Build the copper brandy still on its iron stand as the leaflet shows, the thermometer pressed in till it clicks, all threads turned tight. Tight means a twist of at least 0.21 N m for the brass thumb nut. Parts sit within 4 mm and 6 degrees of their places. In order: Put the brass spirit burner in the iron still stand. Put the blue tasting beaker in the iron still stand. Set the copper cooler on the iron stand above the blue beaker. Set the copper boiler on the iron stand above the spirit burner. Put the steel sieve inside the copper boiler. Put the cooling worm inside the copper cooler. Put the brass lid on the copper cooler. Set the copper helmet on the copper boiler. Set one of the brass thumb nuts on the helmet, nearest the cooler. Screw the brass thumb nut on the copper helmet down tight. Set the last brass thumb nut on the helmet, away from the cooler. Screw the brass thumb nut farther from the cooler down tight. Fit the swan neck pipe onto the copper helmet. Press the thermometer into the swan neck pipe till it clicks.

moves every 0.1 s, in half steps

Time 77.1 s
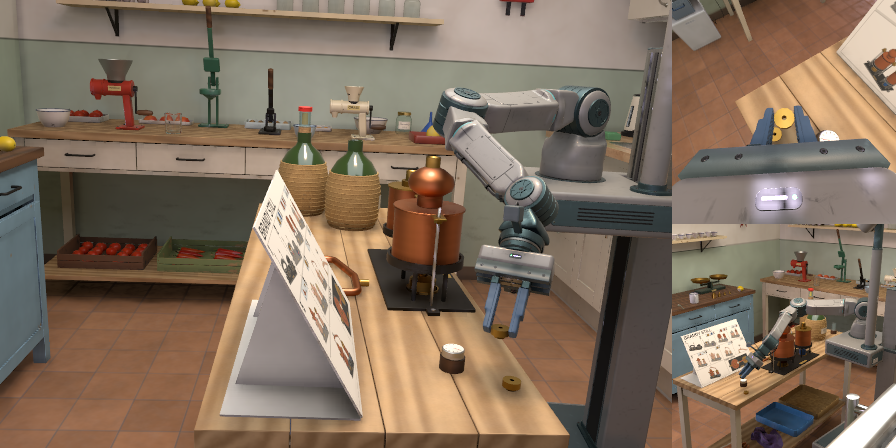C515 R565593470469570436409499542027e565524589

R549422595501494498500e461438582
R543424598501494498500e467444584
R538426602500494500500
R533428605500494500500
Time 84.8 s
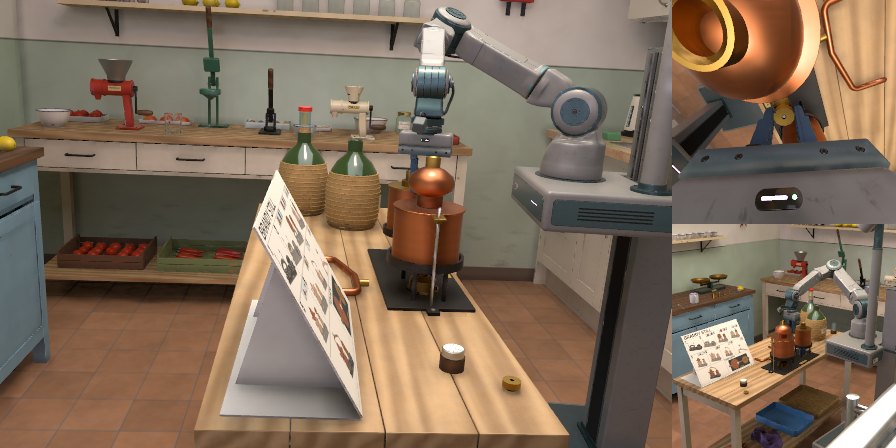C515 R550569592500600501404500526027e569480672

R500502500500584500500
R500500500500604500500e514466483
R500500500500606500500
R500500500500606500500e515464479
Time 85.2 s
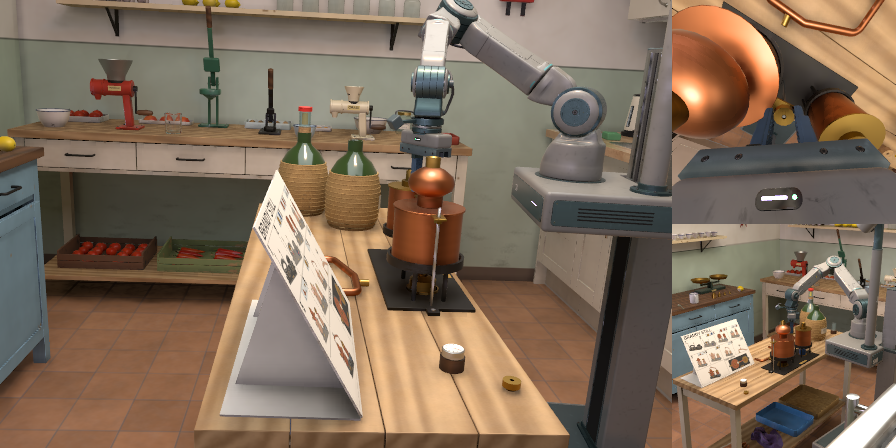C515 R550569593500600500448500585027e572473669

R500500500502606501500
R500500500502606501500
R500500500500606500500e519464474
R500500500500608500500
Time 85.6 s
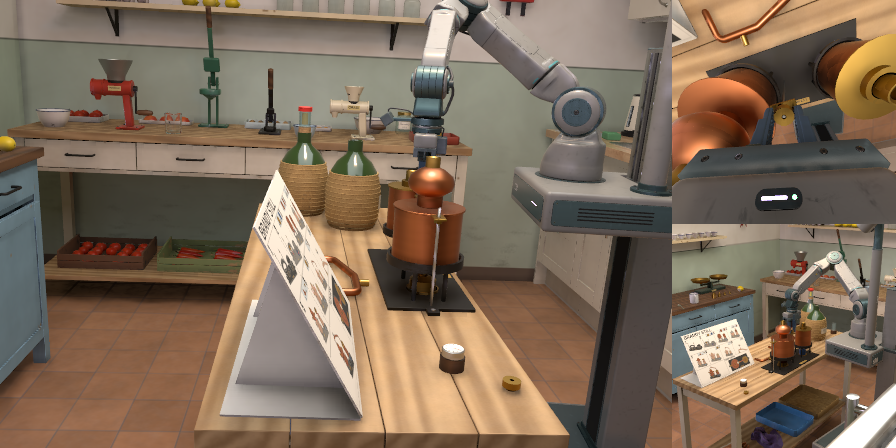C515 R550569593500600500525500597027e576465663

R500500500500608500500e520466470
R500500500502606501500
R500500500500606500500
R500500500500606500500e521470465
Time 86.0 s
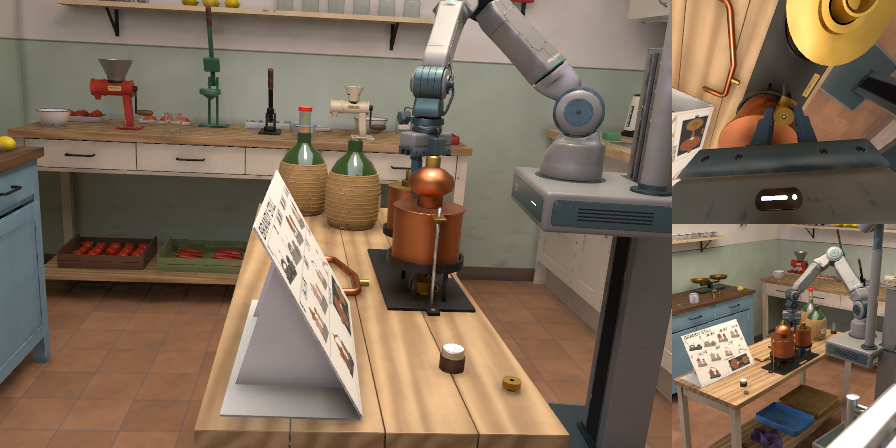C515 R550569593500600500587500549027e581457655

R500500500500606500500
R500500500501606498500
R500500500501600498500
R500500500500562500500
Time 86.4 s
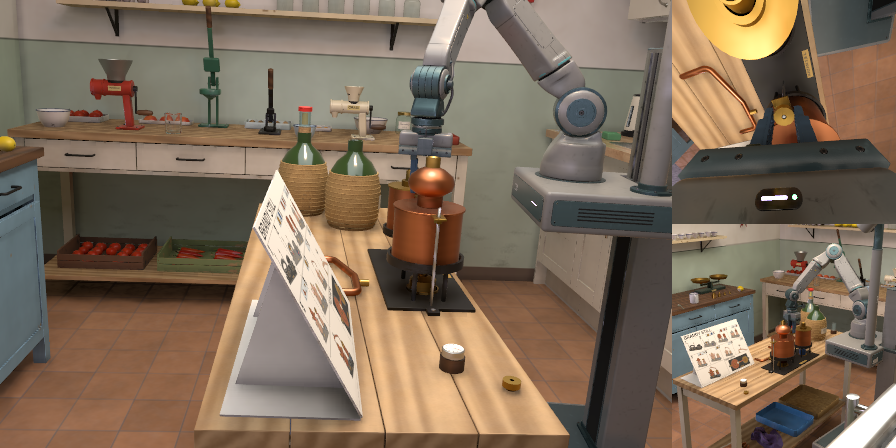C515 R550569593500600500597500477027e585452647

R500500500500522500500
hold
hold
R500498500500498500510
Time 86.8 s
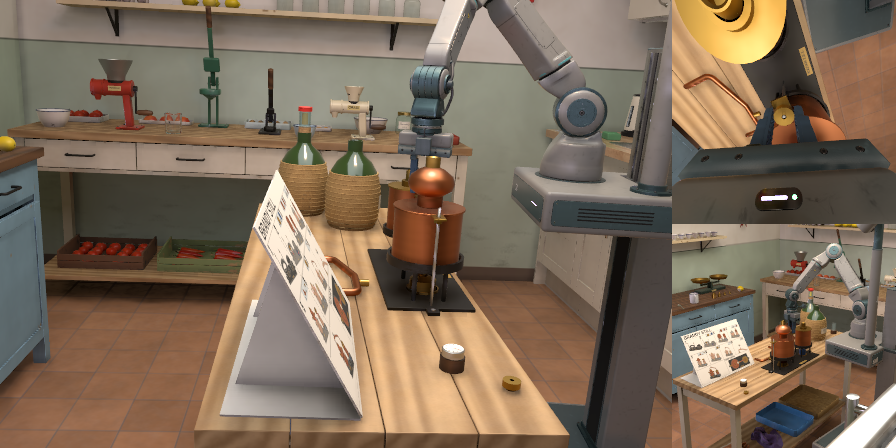C515 R550569593500600500596500474027e586451646

R500498500500490500509e496504507
R500500500500452500500e488512521
R500502500500412500500
R499500502500394500500
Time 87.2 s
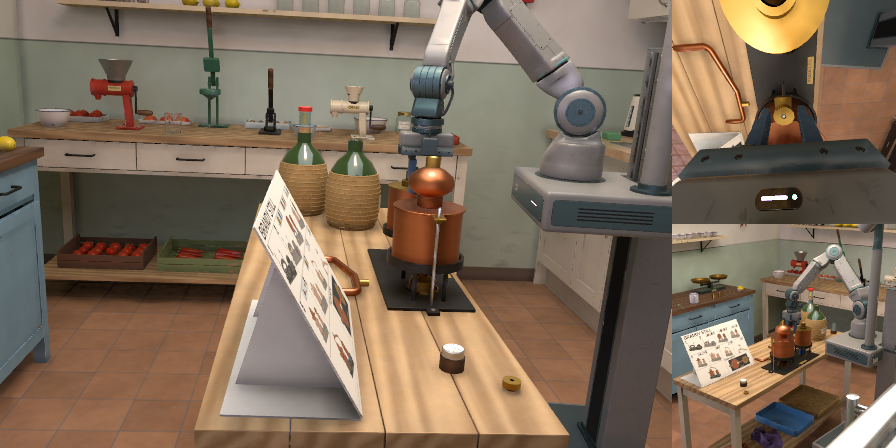C515 R550569593500600500598500518036e583453650

R500500500500390500500e476532542
R500500500500388500500
R499500502500388500500
R500500500500388500500e479536537
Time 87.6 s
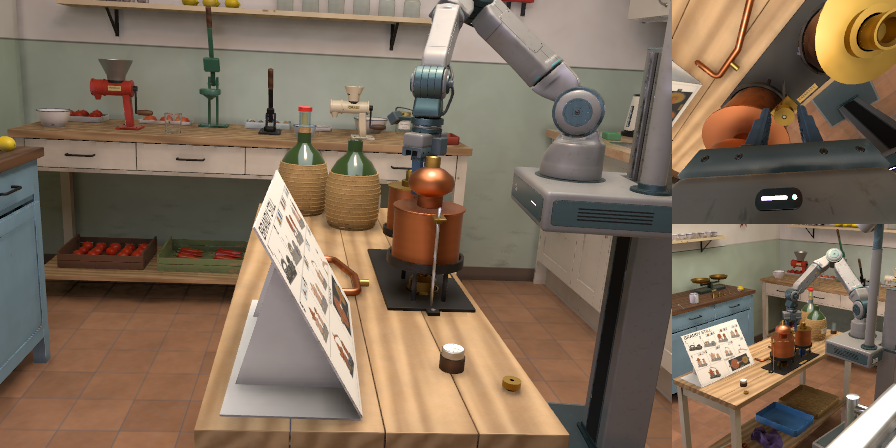C515 R549569593500600501552499585036e579460658

R502500501500388500500
R502500501500388500500
R500500500500388500500e479540532
R500500500500388500500
